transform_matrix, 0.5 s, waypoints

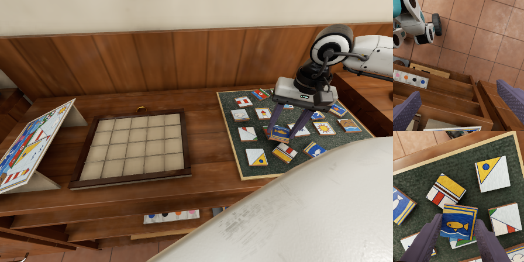R 298 -436 64, 0 -1 -100, 77 63 -1, 55. L 279 359 284, 0 0 -100, 0 100 0, 128. Base. Head -30 50. Camera 137 -39 465, 56 -32 -77, -50 -87 0
right matrix: -0.634 0.774 -0.002 0.298 0.774 0.634 -0.009 -0.436 -0.006 -0.007 -1.000 0.064; gripper: 0.055
left matrix: -1.000 -0.001 0.001 0.279 -0.001 1.000 0.000 0.359 -0.001 0.000 -1.000 0.284; gripper: 0.128
base: 0.000 0.000 0.000
head: -0.522 0.871

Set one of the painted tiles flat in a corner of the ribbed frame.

right matrix: -0.748 0.664 0.001 0.382 0.664 0.748 0.001 -0.272 0.000 0.002 -1.000 0.064; gripper: 0.045
left matrix: -1.000 -0.001 0.001 0.279 -0.001 1.000 -0.001 0.359 -0.001 -0.001 -1.000 0.284
head: -0.519 0.870
